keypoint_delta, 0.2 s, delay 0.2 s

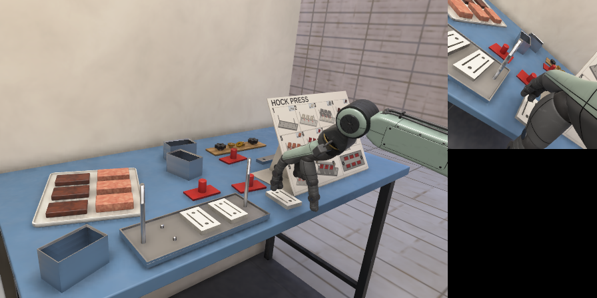R 208 385 775, 2 100 2, -59 -1 81, 108, tips 19 -8 149, 30 120 150, 8 120 150, -13 49 80. Base. Camera 448, 2 33 94, 100 -6 0

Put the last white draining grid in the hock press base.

R487502571486501497502500498t500500500i500500500m500500500r500500500 B500500500
